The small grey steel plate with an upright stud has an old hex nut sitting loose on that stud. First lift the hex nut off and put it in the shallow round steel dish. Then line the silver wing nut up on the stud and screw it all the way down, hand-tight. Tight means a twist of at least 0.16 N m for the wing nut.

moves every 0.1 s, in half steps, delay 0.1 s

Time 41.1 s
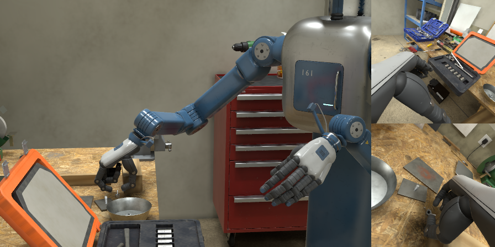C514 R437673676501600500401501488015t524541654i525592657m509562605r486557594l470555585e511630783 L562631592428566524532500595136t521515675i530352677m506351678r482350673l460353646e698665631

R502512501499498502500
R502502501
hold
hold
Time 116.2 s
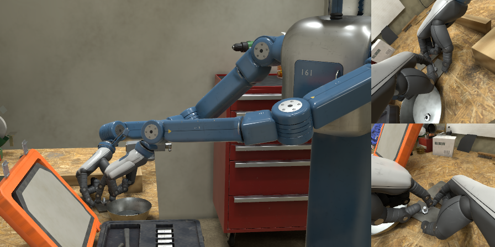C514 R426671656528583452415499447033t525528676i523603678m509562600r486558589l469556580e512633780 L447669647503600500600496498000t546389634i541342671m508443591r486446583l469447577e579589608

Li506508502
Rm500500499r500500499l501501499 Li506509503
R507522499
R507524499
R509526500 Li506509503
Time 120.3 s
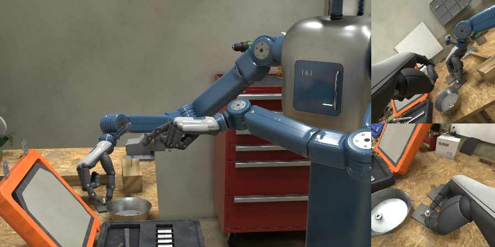C514 R427666654524590464417500444011t522543677i522590678m509562605r486557594l469555584e507628779 L487628645447585495585553504000t546389634i541345672m508443591r486446583l469447577e622604567

R509494491516494509500t499498501i499502501m500500501r500500501
R509496491516494509500t499497501r500500501l500500501 L503500499500500500500
R506496492512496508500
R505496494510498507500
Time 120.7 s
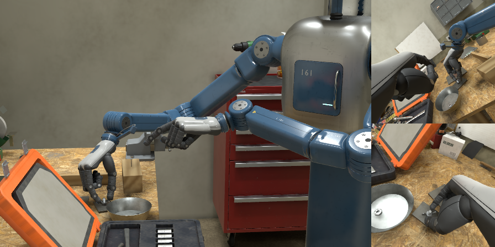C514 R428666653519595475419500441010t521544677i522589679m509562606r486557594l470555584e504626777 L487628645447585494585553504000t546389634i541345672m508443591r486446583l469447577e622603567

R504496495506498505500
hold
R504498500502500501500
hold
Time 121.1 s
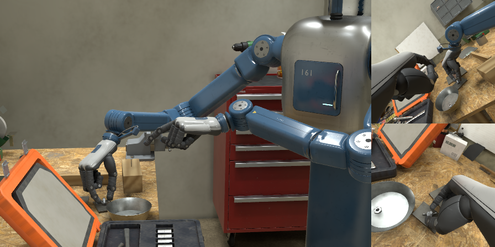C514 R428666652516596479420501440009t521545676i522589679m509562606r486557594l469555584e503626776 L487628645447585494585553504000t546389634i541345672m508443591r486446583l469447577e621603567

hold
R502500501
R499502502t500501500i500497499
Rt500504501i501493500
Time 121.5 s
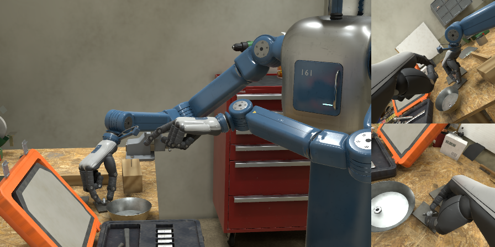C514 R428666652516597480420501441009t521545676i522589678m509562606r486557594l469555584e503626776 L487628645447585494585553504000t546389634i541345672m508443591r486446583l469447577e621603567

Rt500504500i501494500
Rt500505500i501495500
Rt500505500i501494500
Ri500495500
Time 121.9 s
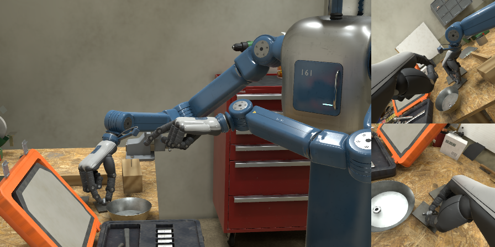C514 R428666652516597480420501441000t522551677i523581679m509562606r486557594l469555584e503626776 L487628645447585494585553504000t546389634i541345672m508443591r486446583l469447577e622603567

Rt499505500i500494500
Rt500503500i500499500
Rt500506498i501492497m500500498r500500499l501500499
Rt501513495i502486494m500499495r500500496l501501496
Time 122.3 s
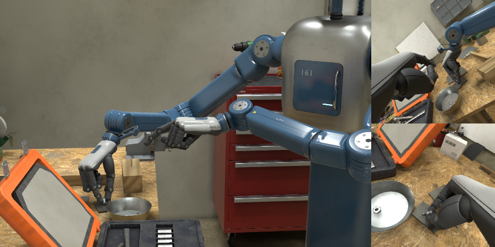C514 R428666652516597480420501441000t521553677i523579679m509562605r486557594l470555584e503626776 L487628645447585494585553504000t546389634i541345672m508443591r486446583l469447577e622603567

Rt502517494i504481493r500500496
Rt502517494i503482493m500500495r500500496l501501496
Rm500500495r500500496l501501497
Rm500500496r500501496l501501497
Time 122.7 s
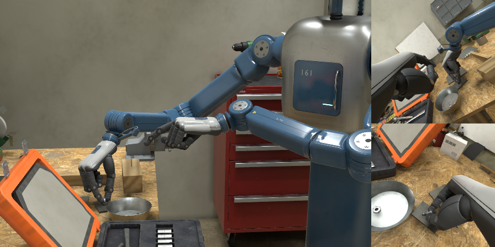C514 R428666653516597480420501441000t521554676i523577678m509561598r486557588l470557579e503626776 L487628645447585494585553504000t546389634i541345672m508443591r486446583l469447577e622603567

Rm500500496r500501496l500501497
Rm500500496r500501496l500501497
R502494501m500500496r500501496l500501497
R502492501m500500496r499501496l500501497
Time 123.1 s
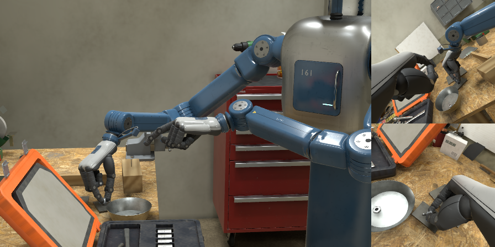C514 R428666653516597480420501441000t521553676i523577678m509562593r486558583l470558575e503626776 L487628645447585494585553504000t546389634i541345672m508443591r486446583l469447577e622603567

R502486501
R503480499t502517494m500501497r499502498l500501498
R503476499
R503478499m500502498r500502499
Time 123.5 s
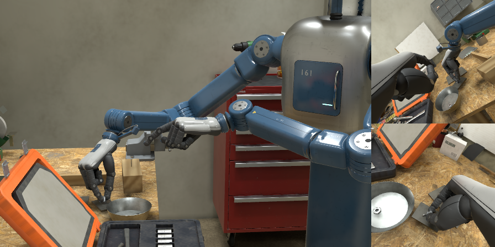C514 R428664652516597480420501441000t520554676i523577678m509563590r485560580l469560572e502625776 L487628645447585494585553504000t546389634i541345672m508443591r486446583l469447577e622603567

R502482501
hold
hold
hold
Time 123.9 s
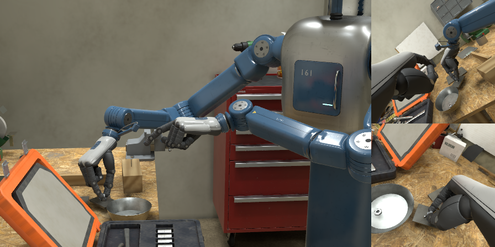C514 R428662653516597480420501441000t519554676i523577678m509564589r486561580l469560572e502625776 L487628645447585494585553504000t546389634i541345672m508443591r486446583l469447577e622603567

hold
Rt505516495
R501488503
R499476508500502500500
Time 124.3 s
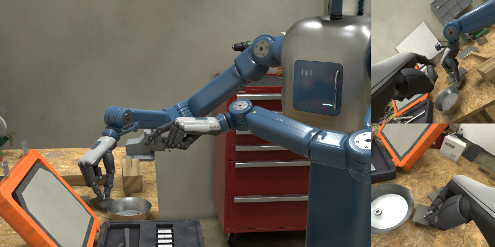C514 R428662653516597480420501441000t520554676i523577678m509564589r486561580l469560572e502625776 L487628645447585494585553504000t546389634i541345672m508443591r486446583l469447577e622603567

R496460518500504500500
R493446530500506500500
R488438545500510500500
R481442566500516500500
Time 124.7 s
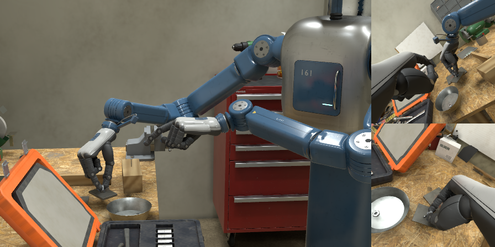C514 R426653659515596478417501445000t520554676i523577678m509564589r486561580l469560572e501620781 L487628645447585495585553504000t546389634i541345672m508443591r486446583l469447577e622603567

R475456583500520500500t506517495i503483494
R473474593500520500500
R471488597503520499500
R471496599503520499500
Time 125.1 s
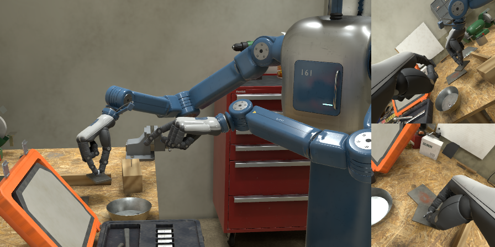C514 R420647677511596476409500458000t521554676i523577678m509564589r486561580l469560572e504615794 L487628645447585495585553504000t546389634i541345672m508443591r486446583l469447577e622603566

R471496599503520499500
R471496599503520499500
R471496599502520501500
R471496599502520501500
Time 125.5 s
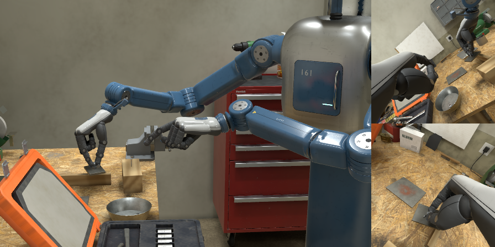C514 R413647698508596474404500472000t521554676i523578678m509564589r486561580l469560572e511614804 L487628645447585495585553504000t546389634i541345672m508443591r486446583l469447577e622603566

R471496599503520499500
R471496599503520499500
R471498599502522501500
R471498599502522501500
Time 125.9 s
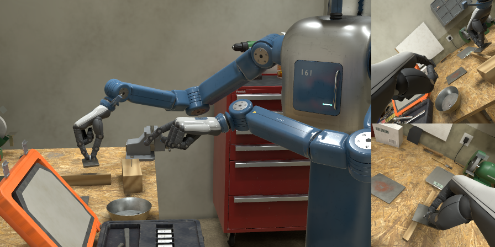C514 R406647719504596473401501487000t521554676i523578678m509564589r486561580l469560572e518615810 L487628645447585495585553504000t546389634i541345672m508443591r486446583l469447577e622603566

R471502597503520499500
R474522587503518499500
R479544570502516501500
R487558547504510502500
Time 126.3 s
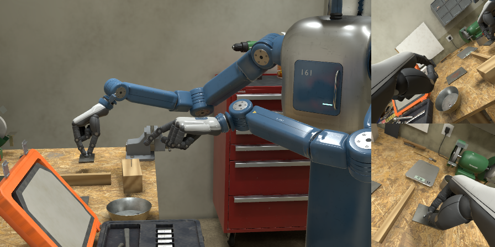C514 R400652737501596473400501500000t521554676i523578678m509564589r486561580l469560572e523617812 L487628645447585495585553504000t546389634i541345672m508443591r486446583l469447577e622603566

R495558526504506502500t507516494
R500546513502504501500
R501532507
R503520503
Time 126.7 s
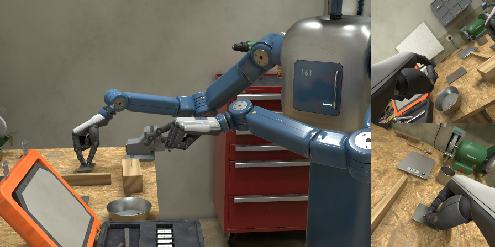C514 R398662741501596474400501503000t522554676i523577678m509564589r486561580l469560572e525620811 L487628645447585494585553504000t546389634i541345672m508443591r486446583l469447577e622603566

R504512502
R502506501
R502504501
hold
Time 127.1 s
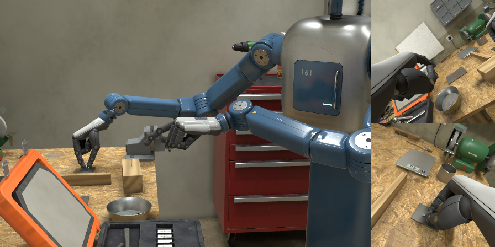C514 R398666741500597474400501503000t523554676i523577678m509564589r486561580l469560572e526622810 L487628645447585494585553504000t546389634i541345672m508443591r486446583l469447577e622603566

hold
hold
R504498502
Rt504525490i504475489m500500501l501500501
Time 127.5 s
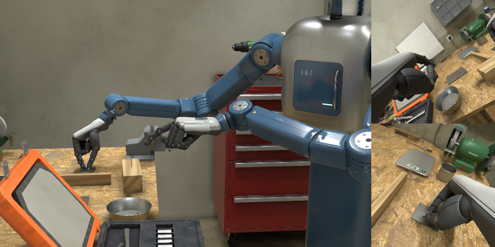C514 R398666741500597474400501503000t523554676i523577678m509564589r486561580l469560572e526622810 L487628645447585494585553504000t546389634i541345672m508443591r486446583l469447577e622603566

R502500501500502500500t505531487i506469485
R503500499t504524491i504476490
R503500499t502508498i501492498m500500499l500500499
Rt501500500i500501500m500500499
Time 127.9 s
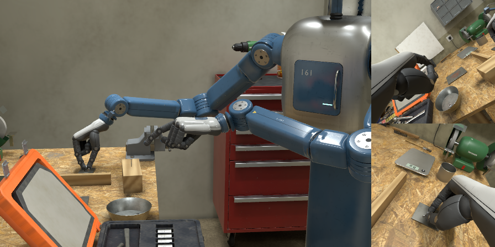C514 R398667741500597474400501504000t522554676i523577678m509564589r486561580l469560572e526623810 L487628645447585494585553504000t546389634i541345672m508443591r486446583l469447577e622603566

Rt501499500i500501500
Ri500501500
Rt500499500i500501500
Rt500498500i499504500
Rt500493499i499510499m500498504r500498503l500499502
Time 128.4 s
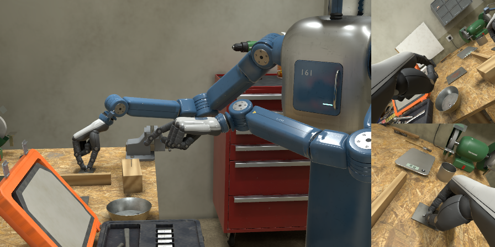C514 R398667741500597474400501504000t523551677i523579678m509564589r486561580l469560572e526623810 L487628645447585494585553504000t546389634i541345672m508443591r486446583l469447577e622603566

Rt499491499i498513499m500499506r500496505l501497508
Rt499494500i499509500m499499511r500498508l501498505
R504492500t499498501i499502501m499499509r500499506l501498508
R504476500t500498501i500501501m500501506
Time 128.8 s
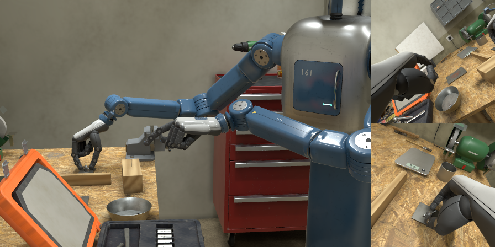C514 R398667741500597474400501504012t522543676i522591678m509562596r486558585l469557578e526623810 L487628645447585494585553504000t546389634i541345672m508443591r486446583l469447577e622603566

R502456501t500497500i500501500m500500503r500500503l501499505
R504432500501500503500t500494500i500505500m500500503r500500503e486476511
R514418498502500505500t500492500i500508500m500500503r500500503l501500502
R523420497505500518500t500490500i500510500m500500503r500500503
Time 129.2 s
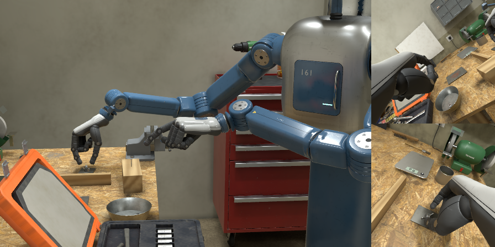C514 R399660741499597474400500504017t521539677i522593678m509562603r486558591l470556584e526620812 L487628645447585494585553504000t546389634i541345672m508443591r486446583l469447577e622603566

R533432495509500528500t500489500i499511500
R540440494508502535500t500489500i499511500
R542438495508502536500t500489500i500510500
R544440496509502537500t500489500i500510500
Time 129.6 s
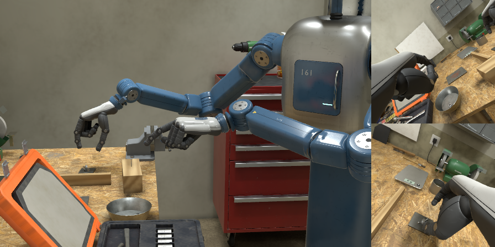C514 R404644741481596479402481505037t521526677i521607678m509562606r486557593l470556585e533623815 L487628645447585495585553504000t546389634i541345672m508443591r486446583l469447577e622603566

R542442495510502535500t500493500
R539448496507502532500e549528498
R533454495506502529500
R526464496505502522500
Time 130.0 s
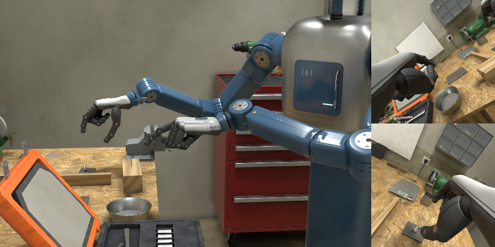C514 R411632741456589486410456505052t521516677i521617678m509562606r486557593l470556585e546630815 L487628645447585495585553504000t546389634i541345672m508443591r486446583l469447577e622603566

R521474498504500515500
R512486499
hold
hold
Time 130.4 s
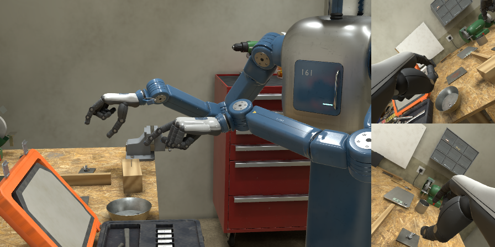C514 R414626740446583490416446504052t521516677i521617678m509562606r486557593l470556585e552634814 L487628645447585494585553504000t546389634i541345672m508443591r486446583l469447577e622603567

R502496501
hold
hold
hold
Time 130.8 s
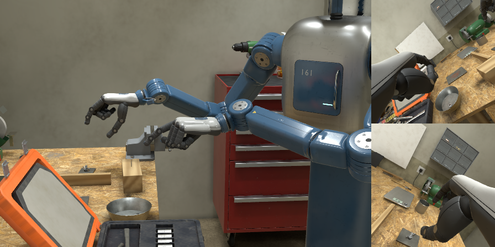C514 R414626740446583489416446504052t521516677i521617678m509562606r486557593l470556585e552634814 L487628645447585494585553504000t546389634i541345672m508443591r486446583l469447577e622603567

hold
hold
hold
hold
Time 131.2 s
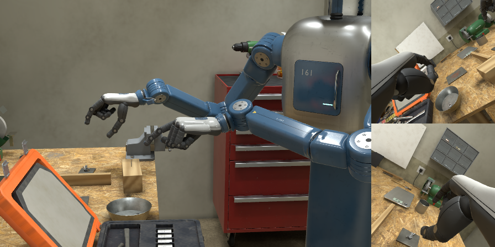C514 R414626740446583489416446504052t521516677i521617678m509562606r486557593l470556585e552634814 L487628645447585494585553504000t546389634i541345672m508443591r486446583l469447577e622603567

hold
hold
hold
hold
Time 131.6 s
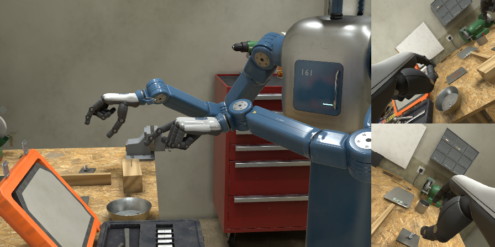C514 R414626740446583489416446504052t521516677i521617678m509562606r486557593l470556585e552634814 L487628645447585494585553504000t546389634i541345672m508443591r486446583l469447577e622603567

done
